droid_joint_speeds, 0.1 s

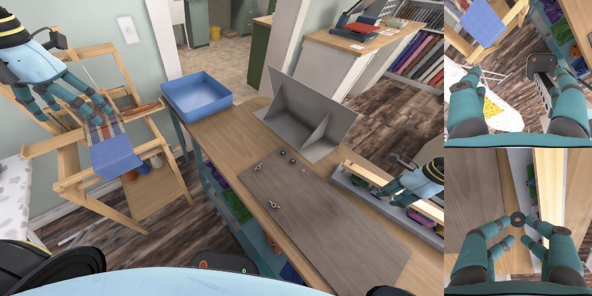R joints 77 97 -86 104 -90 80 -122, 369 -503 103, 1 1 -100, 62 -78 0, 20, tips 19 -18 131, 19 18 131, -19 12 129, -19 -13 130. L joints 154 76 -121 110 115 -114 125, 362 359 363, 0 0 -100, 0 -100 0, 112, tips 19 66 131, 19 -66 131, -19 -66 131, -19 66 131. Torso joints 705. Base. Camera 127 8 579, 62 7 -78, 11 -99 0

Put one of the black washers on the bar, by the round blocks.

[0.26, 0.31, -0.24, -0.55, 0.09, 0.05, -0.55, 0.95, 0.000, 0.000, 0.000, 0.000, 0.000, 0.000, 0.000, 0.011, 0.010, 0.000, 0.000, 0.000, -0.01, 0.02, -0.01, 0.02, -0.02, 0.02, 0.00, 0.00, 0.000, 0.000, 0.000, 0.000, 0.000, 0.000, 0.000, 0.000, 0.000, 0.000, 0.000, 0.000, 0.010, 0.000, 0.000, 0.00]
